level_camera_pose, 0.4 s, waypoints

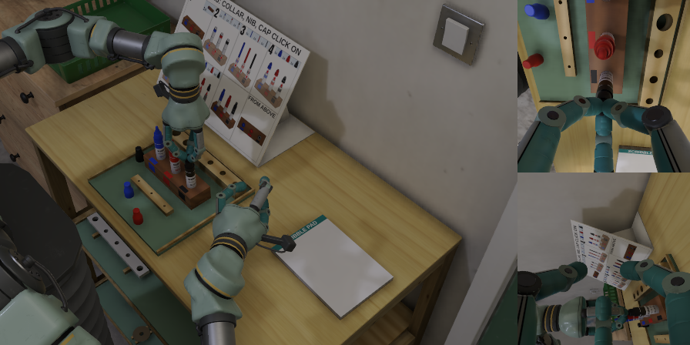R 0 859 774, 27 16 95, -52 85 1, 39, tips 0 -28 146, 24 14 147, -24 14 147. L -142 924 939, -2 100 -7, 32 8 94, 1, tips 0 7 145, 8 -5 146, -8 -5 146. Base. Camera 1065, 0 72 69, 100 -1 0
R500715444527516595448585501039t500500500i500500500m500500500 L464731485498600493532508594001t500500500i500500500m500500500 B500500500

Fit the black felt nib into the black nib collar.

L464733485498600493532508594000t500493496i490507494m510506494
